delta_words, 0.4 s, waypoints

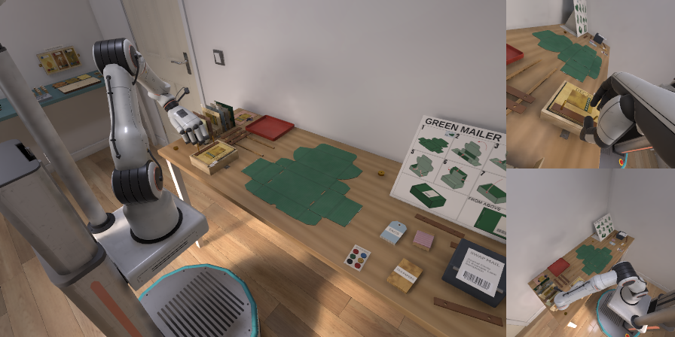R -304 655 1082, 15 99 1, 68 -10 -72, 15, tips 25 41 155, 24 92 157, 8 64 118, -14 57 94, -30 56 84. Base. Camera 749, -6 60 80, 99 10 0

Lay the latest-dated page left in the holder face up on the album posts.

R up 27 tipaway 0 close 2t500500500i501499499m500498493r500500500l501499501 B500500500
